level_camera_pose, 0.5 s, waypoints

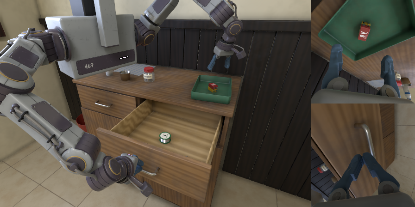R -64 447 396, 34 65 68, -29 76 -58, 0. L 282 245 783, -7 97 25, -96 0 -27, 72. Base. Camera 548, -1 48 88, 100 2 0
R484612349534565568471576442000 L571561446493597525404500473072 B500500500

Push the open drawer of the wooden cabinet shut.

R492612364
